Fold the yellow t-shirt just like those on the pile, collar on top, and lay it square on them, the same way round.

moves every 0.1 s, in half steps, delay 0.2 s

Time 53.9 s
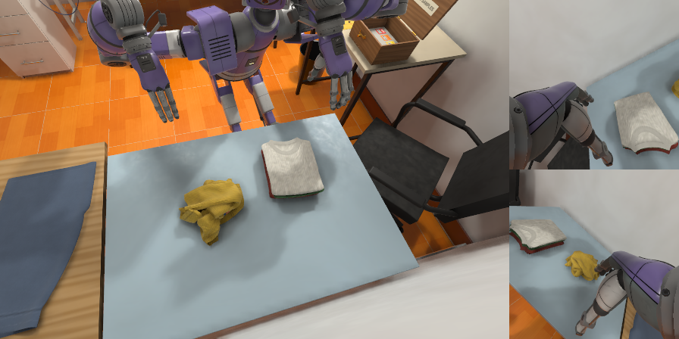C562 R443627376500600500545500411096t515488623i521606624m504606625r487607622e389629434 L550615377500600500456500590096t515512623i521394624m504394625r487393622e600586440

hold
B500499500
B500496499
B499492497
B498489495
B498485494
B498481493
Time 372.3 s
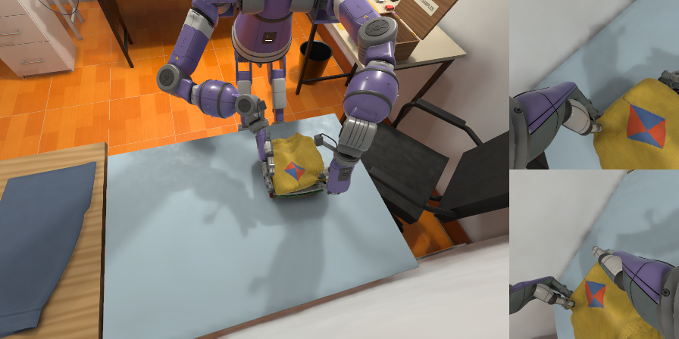C562 R534659346590526466457542420029t555604574i527643597m504653602r483645597e437647418 L558666333491591540490459591003t515465626i522448626m504447627r487453622e586598405

hold
hold
hold
L499500499
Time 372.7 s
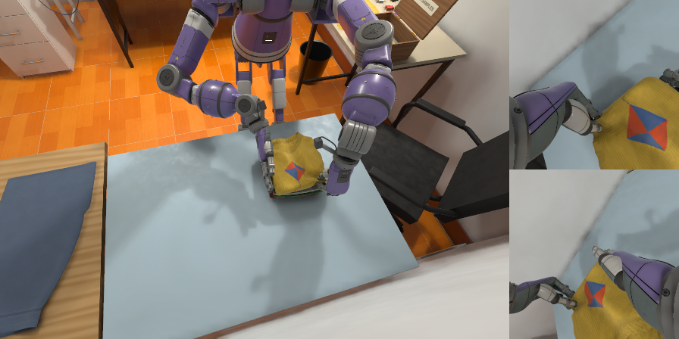C562 R534659346590526466457542420029t555604574i527643597m504653602r483645597e437647418 L558667333491591541490458590003t515465626i522448626m504446627r487453622e585599405

L500500497t501483495i498509497m500505497r500499500
L500500494t500492497i499501499m500499498r500493500
L501498493t500494498i499500499m500500498r500494500
L501496493t500501499i500492500m500495499r500490500
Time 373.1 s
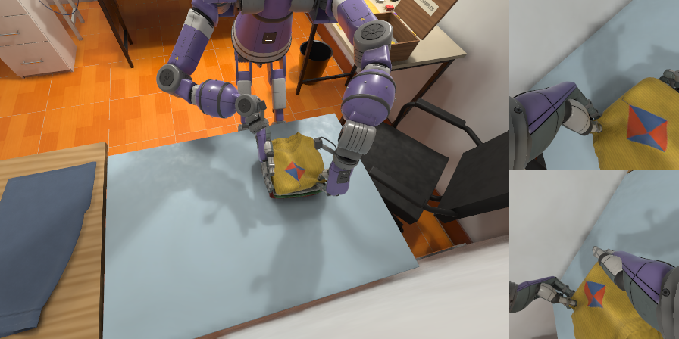C562 R534659346590526466457542420029t555604574i527643597m504653602r483645597e437647418 L558667332491591541490458590003t515465626i521448626m504446626r487451622e584600404

L504496493t501495498i500495499m500500499r500497500
L503494494t501501498i500488498m500495499r500493500
L501492493t501498499i500494498m500499500r500499500
L501490493t500505499i500491498m500493500r500493500
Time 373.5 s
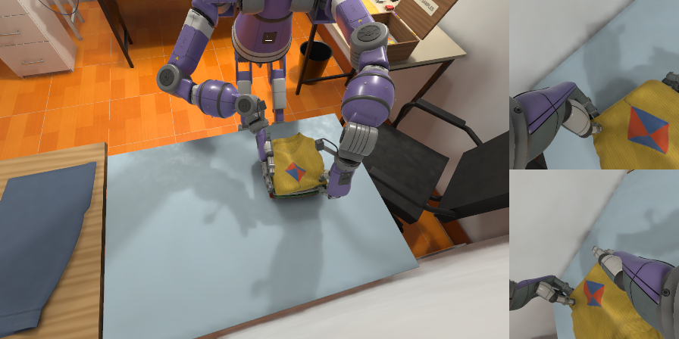C562 R534659346590526466457542420029t555604574i527643597m504653602r483645597e437647418 L559666331491591541490458590008t515465624i521441625m504442625r487443622e582600404

L501490496t500510500i500492500m500490500r500491500
Lt500516500i500489501m500486500r500486500
Li500491501m500489500r500488500
Li500495501
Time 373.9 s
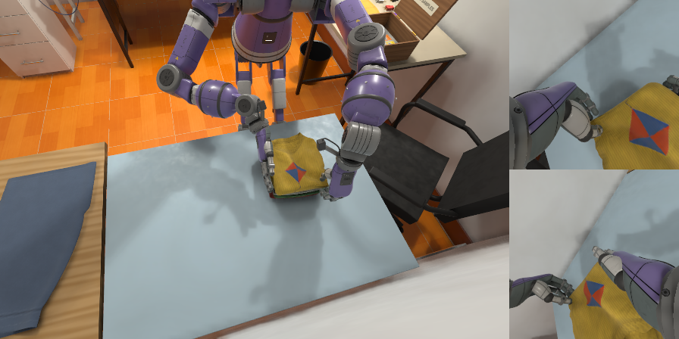C562 R534659346590526466457542420029t555604574i527643597m504653602r483645597e437647418 L559664330491591541490458590029t515474624i521430624m504431625r487432622e580600404

hold
hold
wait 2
R489498497 L501486499497502500500t500503500i500498500m500498500r500498500
R475498497 L501470499492504500500i500497500m500497500r500497500
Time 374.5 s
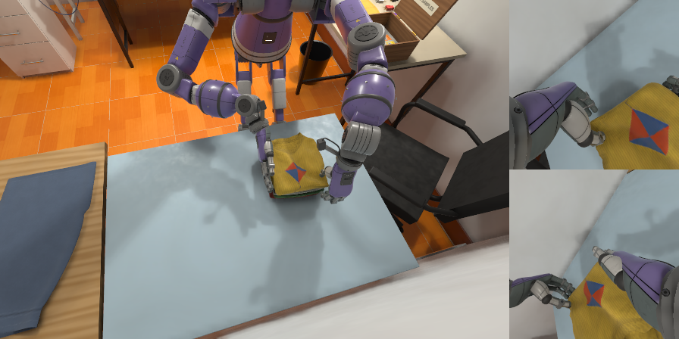C562 R534659346590526466457542420029t555604574i527643597m504653602r483645597e437647418 L559664330491591541490458590042t515481624i521425625m504425625r487425622e580600404

R463496497 L504456501484508498500t500506500i500494500m500494500r500494500
R458492497 L507452504482512498500t500502500i500498500m500498500r500497500
R463486497e469478508 L514456509479514501500t500506500i500494500m500494500r500494500e566450525
R475484500e476478504 L517466514476516504500t500502500i500498500m500498500r500498500
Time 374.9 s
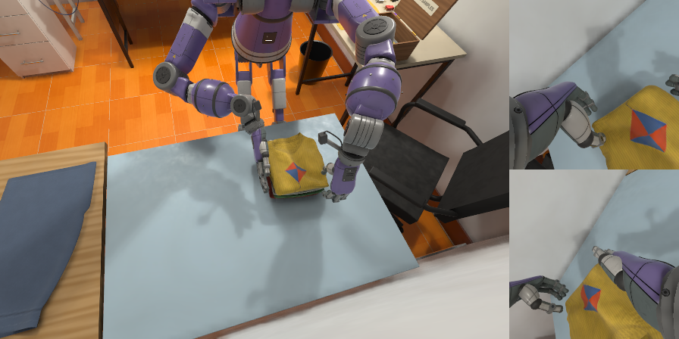C562 R528659345590526466457542420029t555604574i527643597m504653602r483645597e431644421 L560657329493594534494466594050t515485624i521420625m504420625r487420622e590593406

R480480500e482482501 L524472524476518504500t500507500i500494500m500494500r500494500
R483476500e484482501 L529474533476518504500t500502500i500499500m500498500r500498500
R484474501e486482500 L532478539477520505500t500507500i500494500m500494500r500494500
R487470501e487482498 L534480543477520505500t500502500i500498500m500499500r500499500
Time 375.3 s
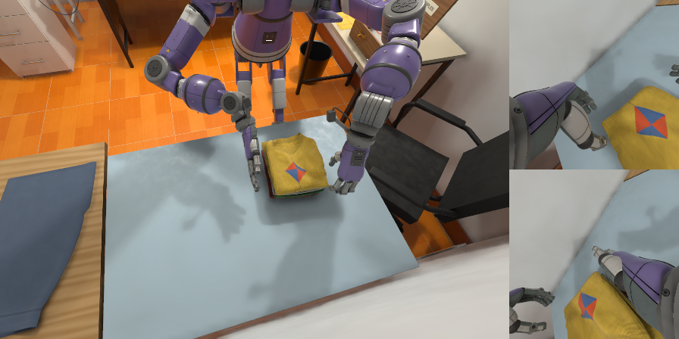C562 R522655345590526466457542420029t555604574i527643597m504653602r483645597e427640421 L564650333495598518506483598060t515490624i521416626m504416625r487415622e607584414

R489474500e490484498 L532486544476518504500t500507500i500493500m500494500r501494499
R492476500e490486498 L529486541476518504500t500502500i500498500m500498500r501498499
R493482501 L525490537477518505500t500506500i500494500m500493500r500493500
R496490501497498500500 L522494531480518505500t500502500i500499500m500498500r500498500
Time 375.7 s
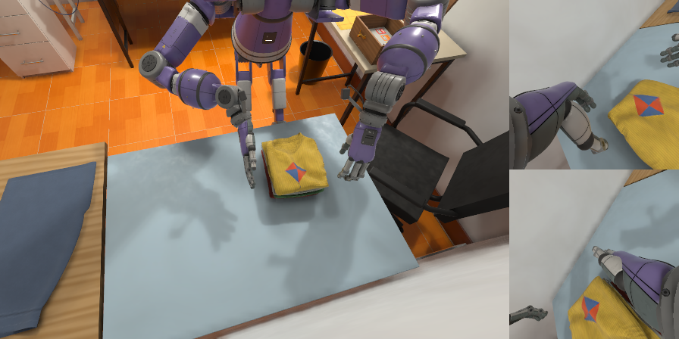C562 R519649345590526466457542420029t555604574i527643597m504653602r483645597e424636421 L571646341493600500521502598070t515496624i521410626m504411625r487410622e623582427

R499494499490490504500 L518494524486512503500t500504500i500496500m500496500r500496500
R500498497484482510500 L513496519493506501500i500498500
R499500496480480511500 L510496516497504503500t500503500i500497500m500497500r500497500
R497500497480480511500 L511498517497504503500
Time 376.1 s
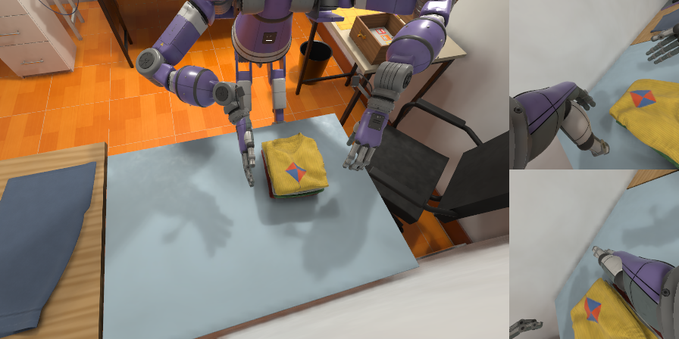C562 R519647345591527469460538416029t555604574i527643597m504653602r483645597e423635422 L575645347489599488531515594078t515500624i521407626m504407625r488406622e631584436

R499500499480478511500 L511498517497504503500t500502500i500498500r500498500
R500498497480478511500 L513496516496504501500i500498500m500498500
R500500497480478511500 L510496516
R500500497480480511500 L510498516499502501500t500501500i500499500r500499500
